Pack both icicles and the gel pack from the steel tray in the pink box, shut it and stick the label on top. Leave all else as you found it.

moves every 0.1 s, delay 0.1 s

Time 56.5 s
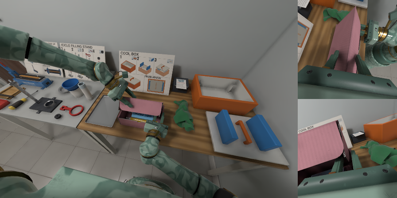C549 R516618332529509595595507470024e560612240 L479602341561579490479503402052e404513310 E511549

R500500499
R498499491500501500500
R495498481
R491497472
R491497469500500499500e499503482
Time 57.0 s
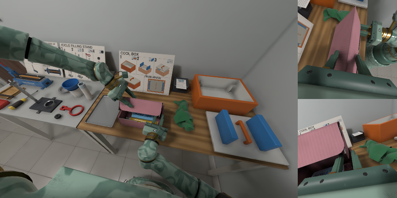C549 R514617327530509595595507469024e559613237 L479602341561579490479503402052e404513310 E511549

R499497473498498495500
R511497481495496490500
R529497491493495485500 L500502501500500500504
R544496499491493481500
R552495505491493480500e560487504 L499503499503500500500
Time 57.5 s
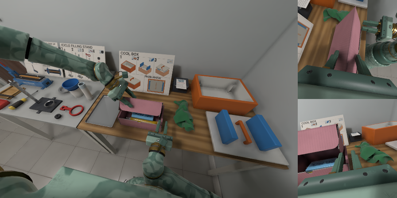C549 R518616317526512596596493474024e567614230 L479602342561579490479503402052e404513310 E511549

R552494509491493481500e560481508 L499505497506500499500
R551494513491493481500e557475509 L499507495508500498500
R550494516490492480500e555471509 L498508494509500498500
R548495521490492479500e550467513 L498509493511500498500
R543495527490492479500 L498510492512500498500
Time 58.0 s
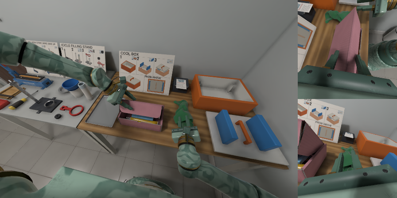C549 R547613322517522596588452495024e598603233 L479605339563578500479516404052e400514309 E511549

R534495535490492479500 L498511492512500497500
R525497541490491479500 L498511492512500497504
R513498547491492479500e507477537 L498511492511500497500
R503500551492493480500e495482543 L498511492511500498500
R494503553492494481500 L498511493512500498500
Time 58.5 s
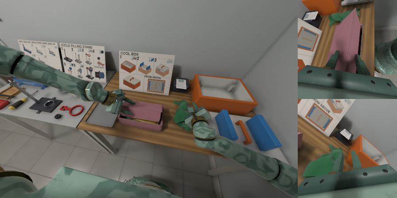C549 R561612341513531594565426515024e612588246 L478610336566573516481537409050e396517306 E511549

R489505552493494482500 L499510493512500497500
R490507551493494481500 L499510494511501497500
R493509550493494480500e474484541 L499510495510501498500
R500512546493494480500e476482537 L499508496508500499500
R506513540493495481500e478483530 L499506497506500499509
